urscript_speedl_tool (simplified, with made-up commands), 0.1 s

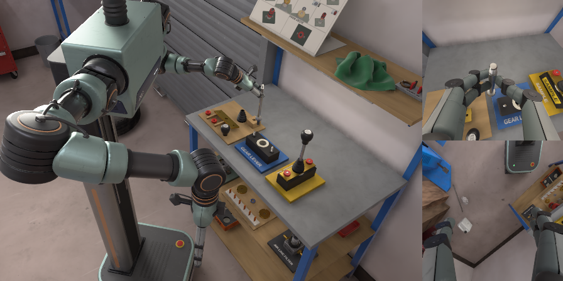R -3 772 495, 0 100 0, 20 0 98, 126, tips 0 -75 146, 12 74 147, -12 74 147. L 230 889 1277, 70 67 24, 32 0 -95, 4, tips 0 12 145, 12 -11 147, -12 -9 146. Base. Camera 1152, 1 68 74, 100 -2 0

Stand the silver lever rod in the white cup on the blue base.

right: speedl(in_tool([0.000, 0.000, 0.000, 0.00, 0.00, 0.00]), a=5)
right: rq_move(0)
right: set_thumb([0.000, 0.000, 0.000])
right: set_index([0.000, 0.000, 0.000])
right: set_middle([0.000, 0.000, 0.000])
left: speedl(in_tool([0.001, 0.062, -0.020, -0.56, -0.03, 0.44]), a=5)
left: rq_move(255)
left: set_thumb([0.000, 0.000, 0.000])
left: set_index([0.000, 0.000, 0.000])
left: set_middle([0.000, 0.000, 0.000])
set_base([0.000, 0.000, 0.00])
